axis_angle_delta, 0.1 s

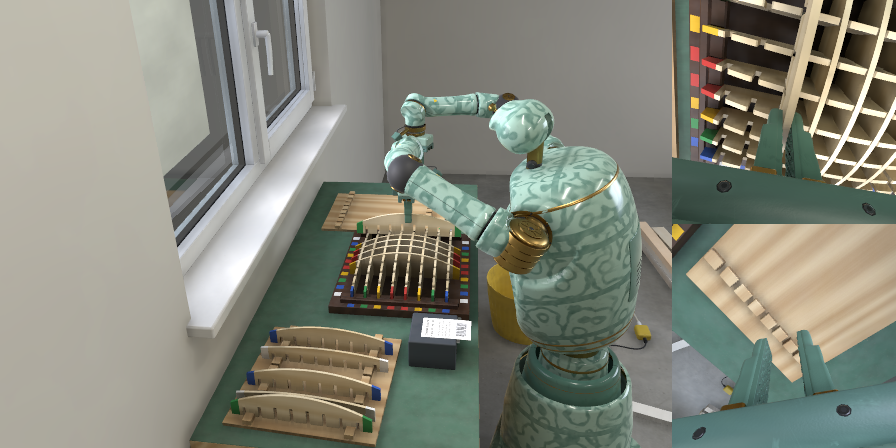R 589 -347 181, 0 0 -100, 98 -18 0, 25. L 510 -66 143, -1 0 -100, -26 97 1, 5. Base. Camera -97 1543 1001, 42 -79 -45, -90 -44 -6

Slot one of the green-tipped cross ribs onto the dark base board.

right position: 0.0 0.0 0.0; rotation: 0.50 0.81 0.31 0.1
left position: 0.0 0.0 -1.6; rotation: -0.08 -0.96 -0.26 0.1; gripper: 0.0
base: 0.0 0.0 0.0
